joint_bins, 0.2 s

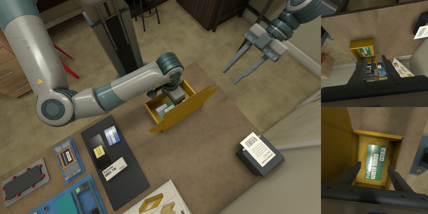R joints 59 16 -82 102 57 -94 -8, 524 1 76, 5 0 -100, -100 1 -5, 90. L joints 67 55 -75 96 111 -64 -60, 607 217 218, 0 -65 -76, 100 -1 0, 50. Torso joints 804. Base. Camera 737 -153 718, -33 15 -93, 55 84 -6

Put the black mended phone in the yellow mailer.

124 151 136 147 129 125 148 180 128 128 128 128 128 128 129 99 128 128 128 128
